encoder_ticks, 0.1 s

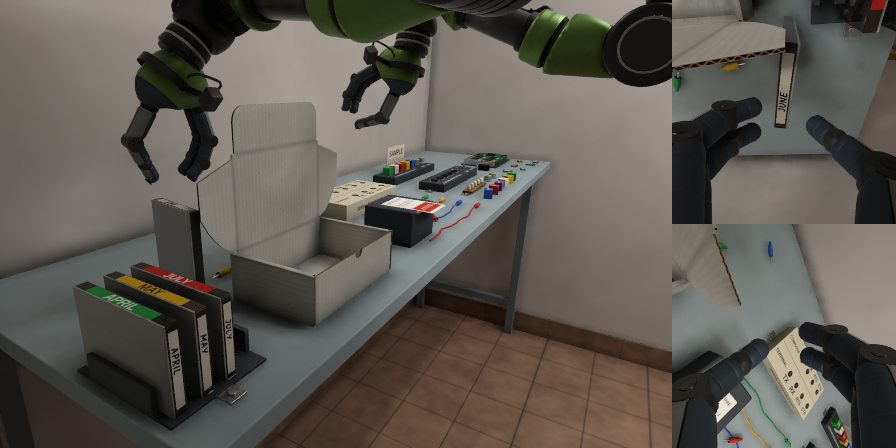R joints 2 6 108 12 -106 16, 602 -212 262, 72 0 -69, 66 -31 68, 24, tips 0 -21 146, 12 20 147, -12 20 147. L joints -13 27 69 -41 -88 -82, 680 158 202, 22 -3 -97, 15 99 0, 36, tips 0 27 145, 12 -26 147, -12 -26 147. Torso joints 843. Camera 171 544 315, 51 -81 -30, -84 -54 1
2067,2113,3272,2186,846,2231,24,0,-21,146,12,20,147,-12,20,147,1898,2361,2833,1580,1051,1109,36,0,27,145,12,-26,147,-12,-26,147,843

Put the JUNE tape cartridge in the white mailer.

2067,2114,3271,2186,846,2231,24,0,-21,145,12,21,147,-12,21,147,1898,2361,2830,1580,1055,1112,36,0,27,145,12,-26,147,-12,-26,147,843
